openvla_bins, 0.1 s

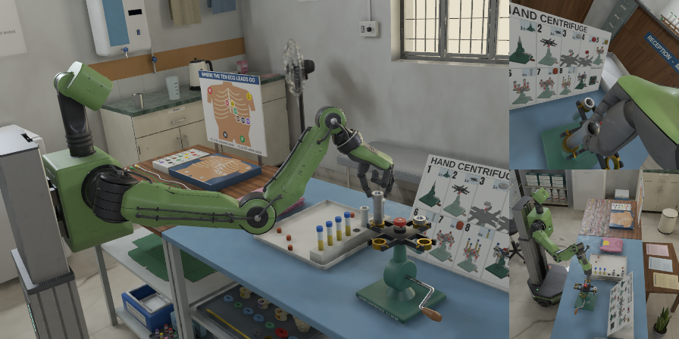R 305 57 1297, 10 93 35, 97 -2 -24, 12, tips 14 28 124, 15 66 125, 6 45 63, -10 43 56. Base. Camera 791, -10 -94 -33

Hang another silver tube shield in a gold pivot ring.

128 128 128 128 128 128 0 128 128 128 128 128 128 128 128 128 128 128 128 128 128 128
